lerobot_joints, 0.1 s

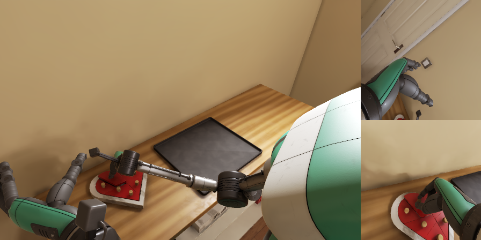R joints 36 12 -19 88 -16 -86 93, 638 -243 60, 41 15 -90, 34 -94 0, 1, tips 16 34 125, 16 57 126, 7 44 65, -10 42 58, -21 41 52. L joints 44 28 -30 137 1 -67 128, 518 43 439, 61 -79 3, -79 -61 -4, 96, tips 15 12 123, 21 -106 124, 4 -106 125, -13 -107 122, -28 -104 102. Torso joints 239. Base. Camera 211 227 748, 27 -76 -60, -94 -35 3
{"right_j1.pos": 35.6, "right_j2.pos": 12.1, "right_j3.pos": -19.0, "right_j4.pos": 88.2, "right_j5.pos": -16.5, "right_j6.pos": -85.9, "right_j7.pos": 92.8, "right_grip.pos": 1, "right_thumb_x.pos": 15.7, "right_thumb_y.pos": 34.4, "right_thumb_z.pos": 124.9, "right_index_x.pos": 16.1, "right_index_y.pos": 57.4, "right_index_z.pos": 126.0, "right_middle_x.pos": 6.6, "right_middle_y.pos": 44.1, "right_middle_z.pos": 65.0, "right_ring_x.pos": -10.1, "right_ring_y.pos": 42.2, "right_ring_z.pos": 57.7, "right_little_x.pos": -21.5, "right_little_y.pos": 40.9, "right_little_z.pos": 52.3, "left_j1.pos": 44.0, "left_j2.pos": 28.2, "left_j3.pos": -30.2, "left_j4.pos": 136.6, "left_j5.pos": 1.0, "left_j6.pos": -66.7, "left_j7.pos": 127.8, "left_grip.pos": 100, "left_thumb_x.pos": 15.1, "left_thumb_y.pos": 12.0, "left_thumb_z.pos": 123.1, "left_index_x.pos": 21.1, "left_index_y.pos": -105.7, "left_index_z.pos": 124.2, "left_middle_x.pos": 4.0, "left_middle_y.pos": -106.2, "left_middle_z.pos": 125.3, "left_ring_x.pos": -12.6, "left_ring_y.pos": -106.9, "left_ring_z.pos": 121.5, "left_little_x.pos": -28.1, "left_little_y.pos": -104.4, "left_little_z.pos": 102.2, "t1.pos": 239.3, "forward.pos": 0.0, "left.pos": 0.0, "turn_left.pos": 0.0}

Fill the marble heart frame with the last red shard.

{"right_j1.pos": 35.2, "right_j2.pos": 12.1, "right_j3.pos": -19.1, "right_j4.pos": 87.6, "right_j5.pos": -16.6, "right_j6.pos": -84.9, "right_j7.pos": 93.1, "right_grip.pos": 0, "right_thumb_x.pos": 17.0, "right_thumb_y.pos": 43.6, "right_thumb_z.pos": 122.5, "right_index_x.pos": 17.7, "right_index_y.pos": 48.1, "right_index_z.pos": 123.2, "right_middle_x.pos": 6.5, "right_middle_y.pos": 44.0, "right_middle_z.pos": 65.3, "right_ring_x.pos": -10.4, "right_ring_y.pos": 41.6, "right_ring_z.pos": 57.5, "right_little_x.pos": -20.7, "right_little_y.pos": 40.1, "right_little_z.pos": 52.8, "left_j1.pos": 44.0, "left_j2.pos": 28.2, "left_j3.pos": -30.2, "left_j4.pos": 136.6, "left_j5.pos": 1.0, "left_j6.pos": -66.6, "left_j7.pos": 127.8, "left_grip.pos": 100, "left_thumb_x.pos": 15.0, "left_thumb_y.pos": 12.0, "left_thumb_z.pos": 123.1, "left_index_x.pos": 21.1, "left_index_y.pos": -105.6, "left_index_z.pos": 124.2, "left_middle_x.pos": 4.0, "left_middle_y.pos": -106.2, "left_middle_z.pos": 125.3, "left_ring_x.pos": -12.6, "left_ring_y.pos": -106.9, "left_ring_z.pos": 121.5, "left_little_x.pos": -28.1, "left_little_y.pos": -104.4, "left_little_z.pos": 102.2, "t1.pos": 239.3, "forward.pos": 0.0, "left.pos": 0.1, "turn_left.pos": 0.0}
